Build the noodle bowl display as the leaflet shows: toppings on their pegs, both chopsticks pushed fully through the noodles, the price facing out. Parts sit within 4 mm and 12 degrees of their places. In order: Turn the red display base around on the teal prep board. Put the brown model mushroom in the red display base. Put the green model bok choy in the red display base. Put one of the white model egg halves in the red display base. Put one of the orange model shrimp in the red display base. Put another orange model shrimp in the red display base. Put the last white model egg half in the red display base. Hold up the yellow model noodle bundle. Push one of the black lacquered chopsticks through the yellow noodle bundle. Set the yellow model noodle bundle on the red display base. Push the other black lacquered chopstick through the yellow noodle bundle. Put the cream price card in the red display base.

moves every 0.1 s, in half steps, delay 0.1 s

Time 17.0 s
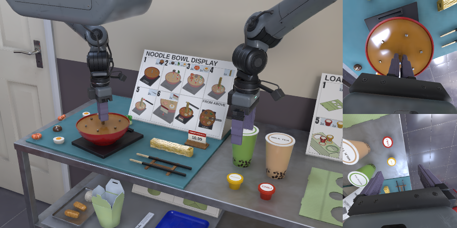C524 R551629489500600500454500411094e593514447 L441654569502600500541499409011e383538588

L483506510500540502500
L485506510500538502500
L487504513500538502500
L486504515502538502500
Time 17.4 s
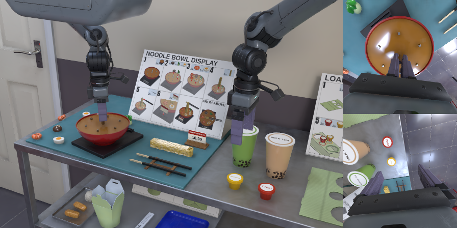C524 R551629489500600500454500411094e593514447 L441654569502600499513499401011e385536590

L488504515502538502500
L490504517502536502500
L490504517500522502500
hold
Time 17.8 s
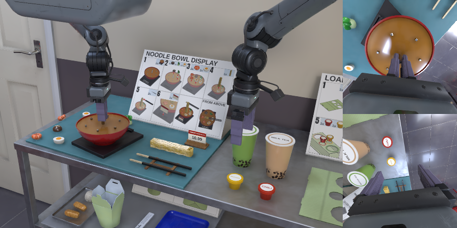C524 R551629488500600500454500411094e593514447 L441654569501600499485499401011e387534590

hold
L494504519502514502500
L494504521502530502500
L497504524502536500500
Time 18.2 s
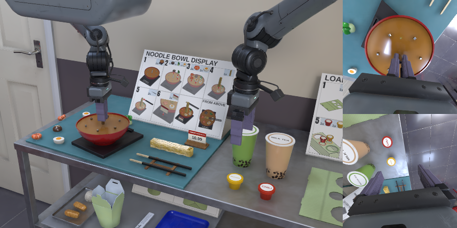C524 R551629488500600500454500411094e593514447 L441654569501600498476499403011e387534591

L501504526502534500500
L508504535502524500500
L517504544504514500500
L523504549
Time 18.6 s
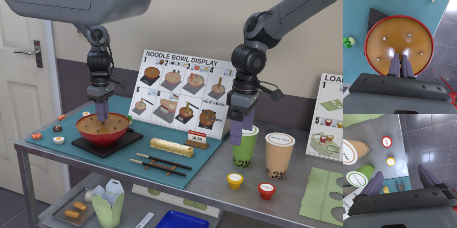C524 R550629488500600499454499411094e593514447 L441654569500600497454497411010e389533592

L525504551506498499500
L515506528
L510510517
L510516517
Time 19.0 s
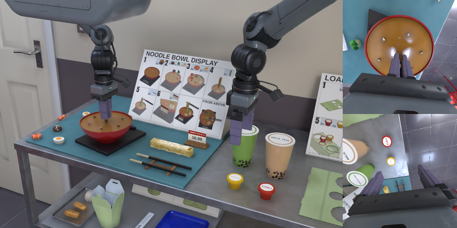C524 R550629489500600500454500411094e593514447 L443654573500600498452498412009e392532592

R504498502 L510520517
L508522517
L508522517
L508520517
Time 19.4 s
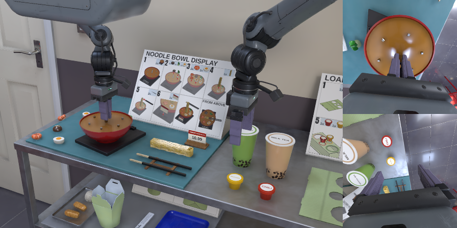C524 R550629489500600500454500411094e593514447 L443655573500600498452499412009e392533592

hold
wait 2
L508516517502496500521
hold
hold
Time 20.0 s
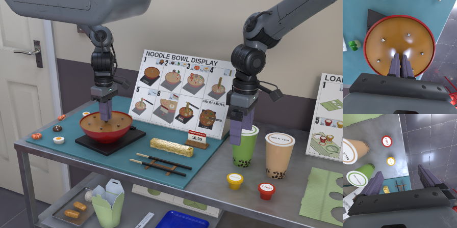C524 R550629489500600500454500411094e593514447 L443656573500600499452499412009e392533592

hold
hold
hold
L498500500500500500500
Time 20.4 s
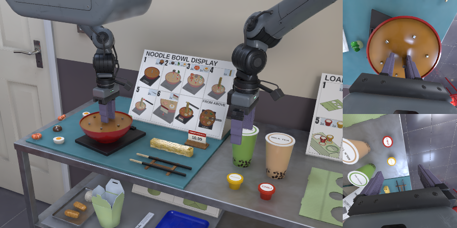C524 R551629489500600500454500411094e593514447 L444657576500600500454500411030e393534592

L500500500
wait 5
L498502498
Le506496503
hold
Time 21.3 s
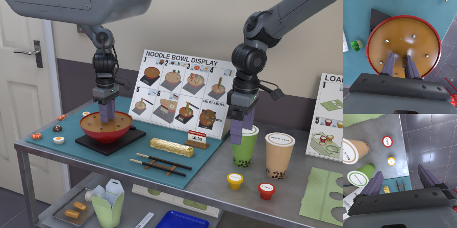C524 R550629489500600500454500411094e593514447 L444658575500600500454500411030e393534592

hold
hold
L500500498500506500500
L498500496500512500500e492508495
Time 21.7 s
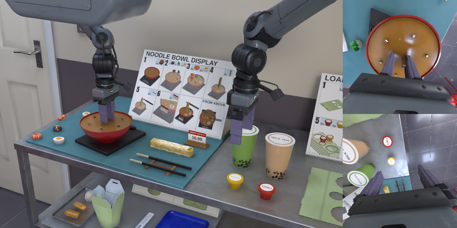C524 R550629489500600500454500411094e593514447 L444658575500600500454500411030e394534592

L497502492500516500500e485514492
L493502491500518500500
L495502493500516500500
L498500498500512500500
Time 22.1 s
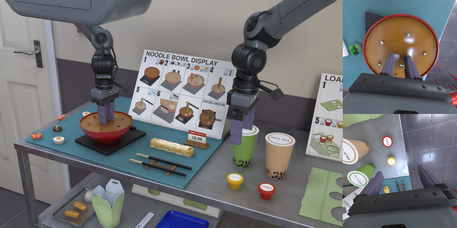C524 R550629489500600500454500411094e593514447 L443658574500600499444500417030e392535591

L498500498
hold
hold
L500500500500500500470
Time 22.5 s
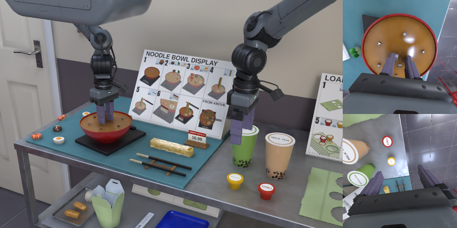C524 R550629489500600500454500411094e593514447 L443658573500600499439500420030e392535591

hold
hold
hold
hold
hold
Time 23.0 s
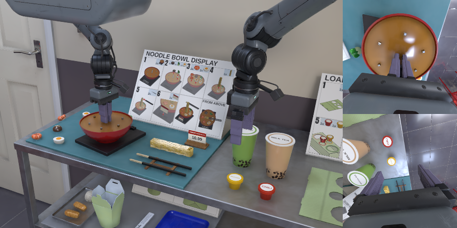C524 R551629489500600500454500411094e593514447 L443658573500600500439500420008e392535591

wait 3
L498498498
L498494498
L498492498
L498488498
L500486498
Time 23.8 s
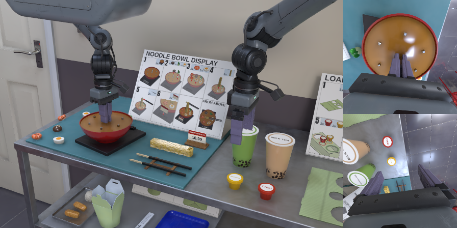C524 R551629489500600500454500411094e593514447 L443658573500600500439500420008e392535591

L502482502
L504478504
L504478504
L504480504
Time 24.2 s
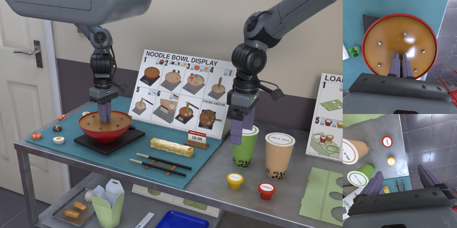C524 R550629489500600500454500411094e593514447 L442657573500600499439499420008e392534591

L502468502
L502468504
L502478504
L500486502
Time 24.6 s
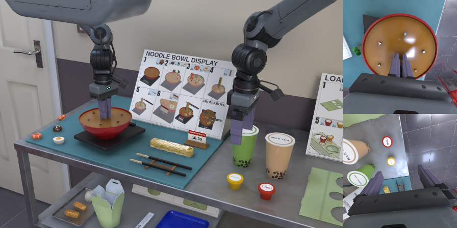C524 R550629489500600500454500411094e593514447 L443653573500600499439499421008e390532592

hold
L502488504
hold
hold
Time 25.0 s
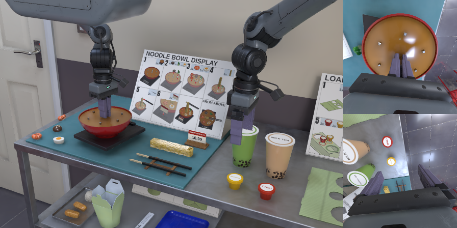C524 R550629489500600500454500411094e593514447 L442652573500600499439499420008e390532592

hold
hold
L502488504
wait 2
L500488504
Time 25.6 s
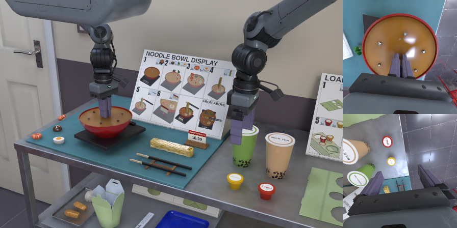C524 R550629489500600500454500411094e593514447 L443652573500600499439499420008e390532592

hold
hold
L500490498502494500500
L501490492502488500500
L501488490500482498500
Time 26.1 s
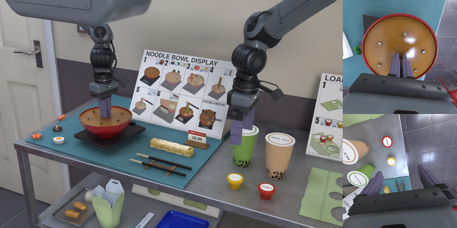C524 R550629489500600500454500411094e593514447 L443652573500600500441500419008e390532592

L501488494500476498500
L500488496500468500500
L503488494500464500500
L503490494500464500500
